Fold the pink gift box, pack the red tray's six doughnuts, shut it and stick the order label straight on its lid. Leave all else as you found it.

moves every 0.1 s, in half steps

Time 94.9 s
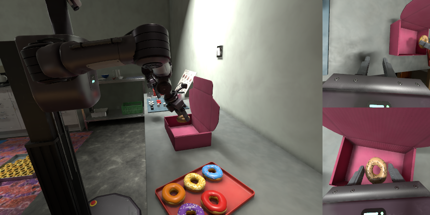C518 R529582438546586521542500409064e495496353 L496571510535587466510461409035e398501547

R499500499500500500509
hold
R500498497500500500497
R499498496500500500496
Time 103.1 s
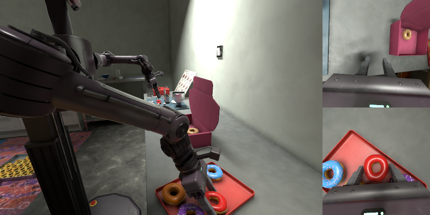C518 R535607333548587485469500405070e458505296 L496571510535587466510461409035e398501547

hold
R499498499500500500509
hold
R500498500500500500497
hold
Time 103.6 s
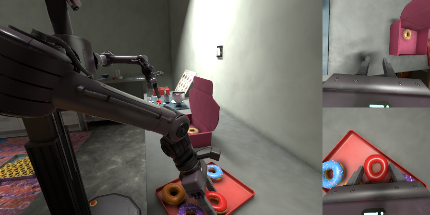C518 R535607333548587485469500405070e458505296 L496571510535587466510461409035e398501547

hold
R497498500500500500509
hold
R497498500500500500497
hold
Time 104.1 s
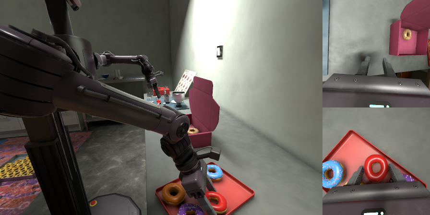C518 R535607333547587484469500405069e458505296 L496571510535587466510461409035e398501547

hold
hold
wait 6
R499500501
hold
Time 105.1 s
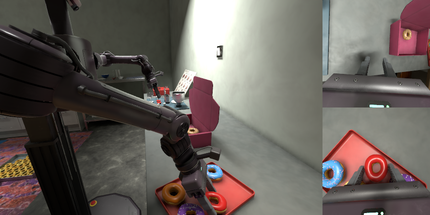C518 R535607333547587484469500405066e459505296 L496571510535587466510461409035e398501547

hold
hold
R484476504
R471452507
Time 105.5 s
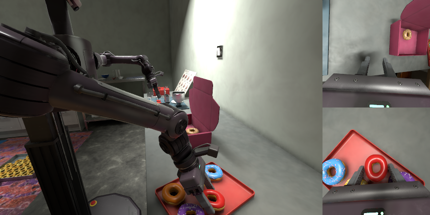C518 R533604334547587485469500405066e457505296 L496571510535587466510461409035e398501547

R464432511
R457424515
R458422525500498500500
R464430541500492500500
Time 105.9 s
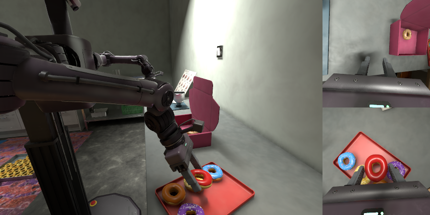C518 R525590338548587485470500405066e449503292 L495571510535587466510461409035e398501547

R477450567499482501500e528484512
R492472594499472501500e558478528
R502488615500466500500e575478540
R505496623500462500500e581482550
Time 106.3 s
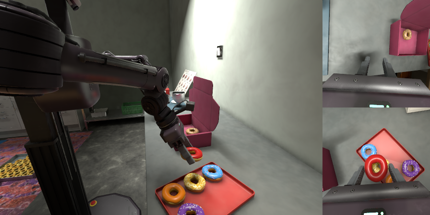C518 R523582361550587496492500400066e459499296 L496571510535588466510461409035e398501547

R506498628500460500500e581486559
R506498628500460500500e575492564
R505498626501460499500e571490568
R505498626501460499500
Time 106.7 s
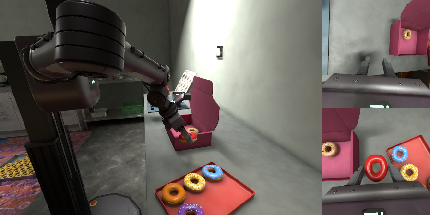C518 R525583389549587511523499403066e476496310 L496571510535587466510461409035e398501547

R506496625500460500500
R506498625501460501500
R506498625503460500500e545498578
R505498623501460499500
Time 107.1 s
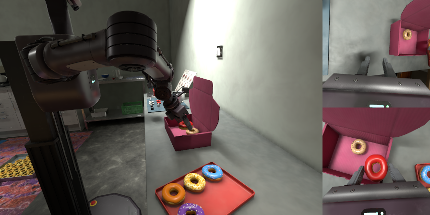C518 R527583418543587525552500414066e488496328 L496571510535587466510461409035e398501547

R505496623501460499500
R502498623500460500500
R503498622500460500500
R504496613503462500500e516502588
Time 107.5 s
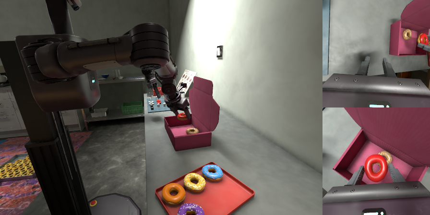C518 R528583446533587537575500434066e495497348 L496571510535587466510461409035e398501547

R501496567503476500500
R499496517
hold
hold
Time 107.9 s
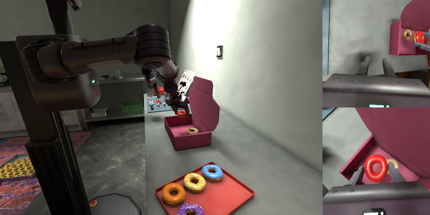C518 R528582451530587540580500440066e495496354 L496571510535587466510461409035e398501547

hold
hold
R500500500
R500500497
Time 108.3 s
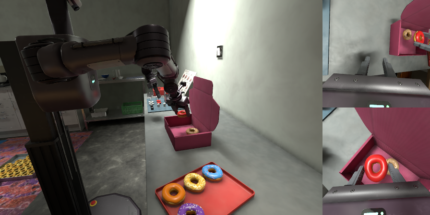C518 R529583452530587540580500440066e495497354 L496571510535587466510461409035e398501547

hold
hold
hold
hold
R508520509
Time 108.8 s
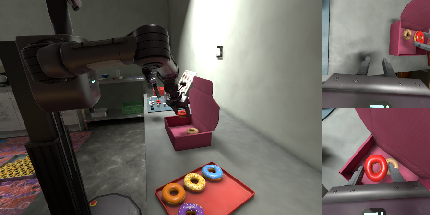C518 R529583451530587540580500440066e495497354 L496571510535587466510461409035e398501547

R515544519
R516554523
R519552523
R517550522
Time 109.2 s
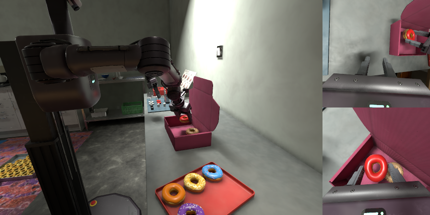C518 R533594457530587540580500440066e496503361 L496571510535587466510461409035e398501547

R516548520
R513542518
R512536516
R509530513
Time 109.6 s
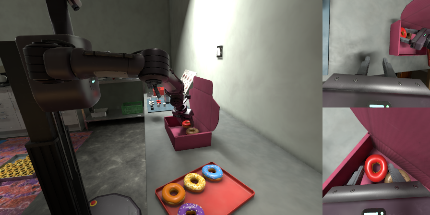C518 R536604461530587540580500440066e495510369 L496571510535587466510461409035e398501547

R508524509501502499516
R503512503
R499502499499500499500
hold
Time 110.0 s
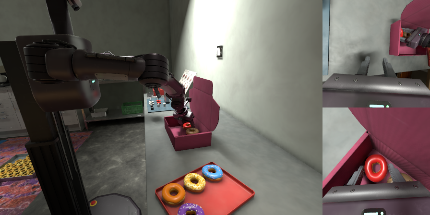C518 R538608463531587540579500439066e495513372 L496571510535587466510461409035e398501547

R500498497500500500500
hold
R497498497
hold
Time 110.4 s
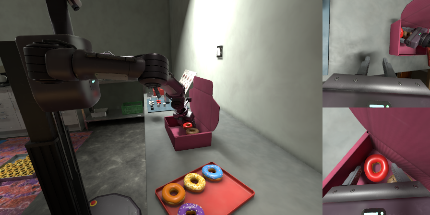C518 R538608463531587539579500439082e495513372 L496571510535587466510461409035e398501547

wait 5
R497496497
hold
hold
hold
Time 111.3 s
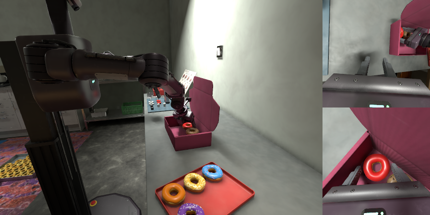C518 R537607463531587539579500439082e495512371 L496571510535587466510461409035e398501547

R491474487
R481446474
R475430466
R472426463
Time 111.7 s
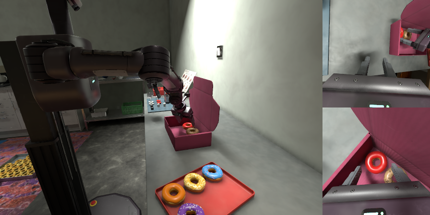C518 R534598458531587540579500439082e496506364 L496571510535587466510461409035e398501547

R472422458e499450452
R477426448500498500500
R488450422500494500500
R500478397499492501500
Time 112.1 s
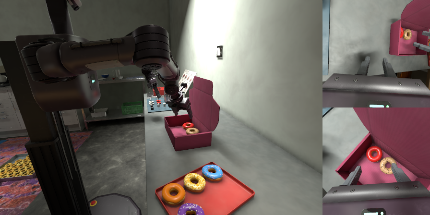C518 R530583446530586540580499441082e495497349 L495571510535587466510461409035e398500547

R508494381500492503500
R512498377501492501500
R512500377500490500500e456496402
R511500379500490500500e450492410
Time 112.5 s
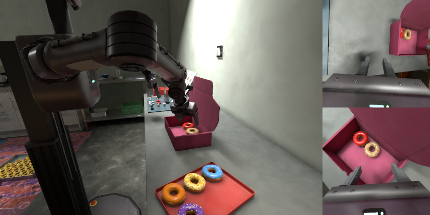C518 R532582420527587542584500446082e486495325 L496571510535587466510461409035e398501547

R511498379500490500500
R511498379500490500500
R511500379499490501500
R512500377499492501500
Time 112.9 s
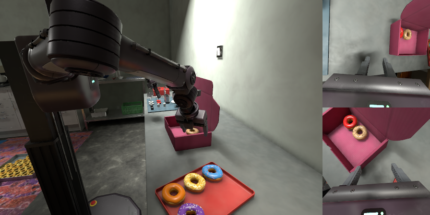C518 R535582393524587544588500453082e473496308 L496571510535587466510461409035e398501547

R512500377500492500500
R512500377500490500500
R512500380500490500500e460500471
R511502384500492500500e470500482
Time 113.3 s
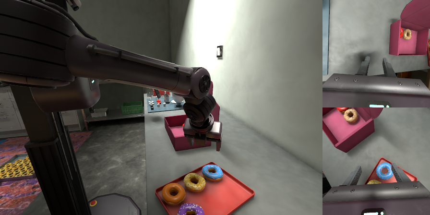C518 R538582366520586546591500459082e461497298 L496571510535587466510461409035e398501547

R512510407500492500500e486508491
R513524437499494501500e506510500
R512546481e525510515
R512558516e536514521
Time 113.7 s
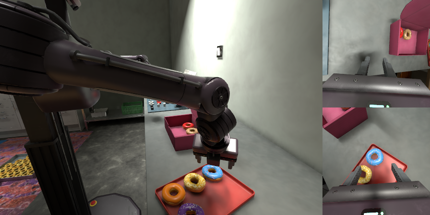C518 R541588352518587547593501463082e460499297 L496571510535587466510461409035e398501547

R506538519499500499500
R501510507
hold
hold
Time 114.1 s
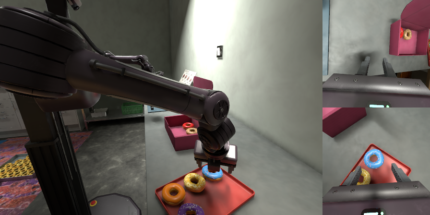C518 R542593354518587546593500463082e463500299 L496571510535587466510461409035e398501547

hold
hold
R500500503
hold
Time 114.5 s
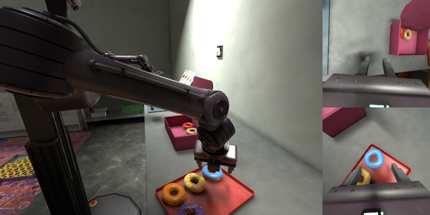C518 R542594354518587546593500463082e463500299 L496571510535587466510461409035e398501547

hold
hold
R500514511500498500500
R501532521500496500500
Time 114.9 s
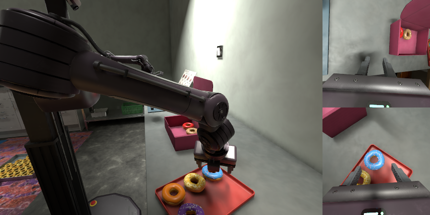C518 R542596356518587547593500464082e464501300 L495571510535587466510461409035e398501547

R500538524500496500500
R502534523500496500500
R501528518
R502526514501500499497
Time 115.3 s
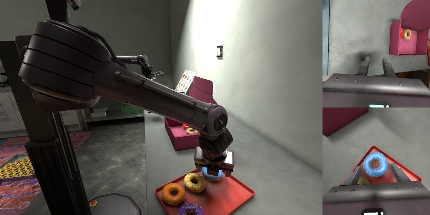C518 R543604361516587547594500467082e469503304 L496571510535587466510461409035e398501547

R502524514501500499496
R501522513
R501512507
hold
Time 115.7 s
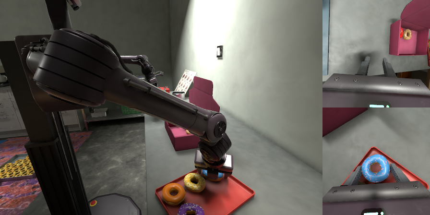C518 R544608363517586547594500467078e472506306 L496571510535587466510461409035e398501547

R497498500499500499497
hold
R499498499500500500497
hold
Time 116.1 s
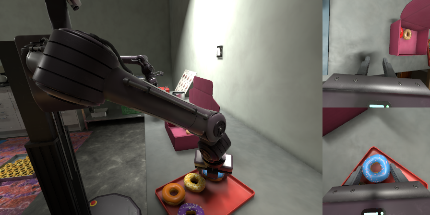C518 R544608363517587547594500466074e472505306 L496571510535587466510461409035e398501547

hold
hold
R497498500
R497498500500500500497
R497498500500500500496
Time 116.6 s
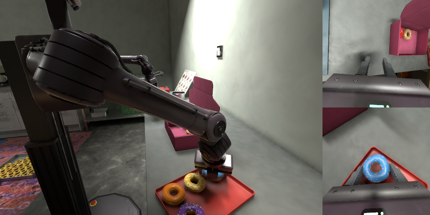C518 R543608363517587547594500467072e472506306 L496571510535587466510461409035e398501547

R499498499500500500509
R497494497500500500497
R493474487500500500496
R490452474500500500509
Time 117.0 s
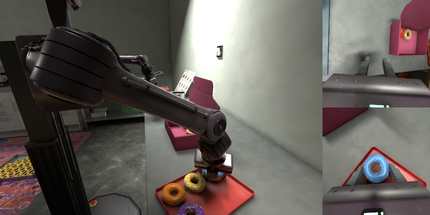C518 R543605362517587547594500467070e470505305 L496571510535587466510461409035e398501547

R486432464
R482420460500500500497
R483422470500506500496
R485430489500512500509
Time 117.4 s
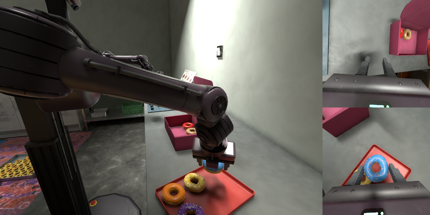C518 R540589354518587547593499464068e461500297 L495571510535587466510461409035e398501547

R488452528501524501500
R490472566501538501500
R491488590500546500509e517492509
R490496601499550499500e540490526
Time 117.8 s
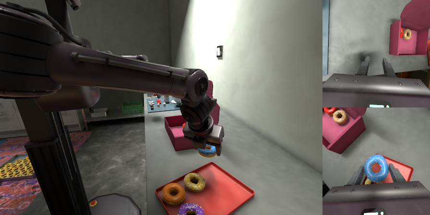C518 R538582366529587540581500441067e459499297 L496571510535587466510461409035e398500547

R490498604500552500500e559494541
R490498604501552499500e575494558
R490498604501552499500e585488577
R489498603500552500500
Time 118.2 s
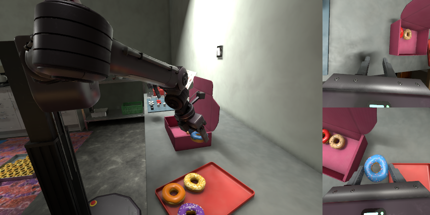C518 R536583390543587526552500414067e474497309 L496571510535587466510461409035e398501547

R487498601500554500500
R487500601500554500500
R487498601500552500500
R487498601500552500500e550504669
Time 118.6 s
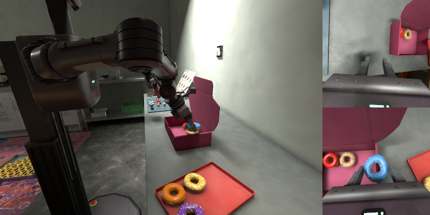C518 R534583413549587507514499401067e492497338 L496571510535587466510461409035e398501547

R484498601500554500500e526484682
R483498594501550499500e503472674
R488496558501530499500e493482607
hold
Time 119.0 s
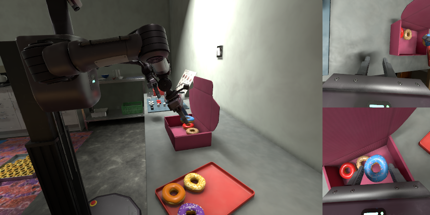C518 R532583432549586489481499402067e495493371 L495571511535587466510461409035e398501547

hold
hold
hold
R497498503500500500500
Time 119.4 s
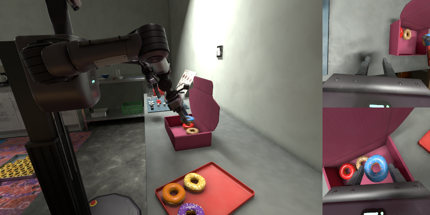C518 R532582431549587490480500402067e495493371 L496571510535587466510461408035e398501547

R503510497500512500500e498504524
R515532486500534500500e492508548
R522546480500544500500e489514562
R525550480500540500500e489526553
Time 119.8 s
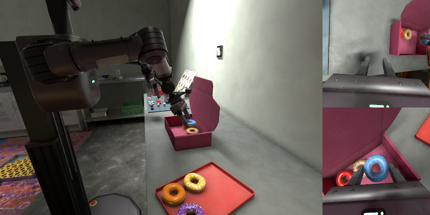C518 R535589429546587480460499408067e493494379 L495571510535587466510461409035e398501547

R525550480501530499500e493536536
R524552478501518499500
R522548480
R520540484
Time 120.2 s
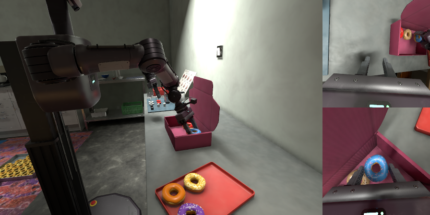C518 R541601425542587473446500416067e493502384 L496571510535587466510461409035e398501547

R516534488
R512530489500500500500
R509520492500500500515
hold
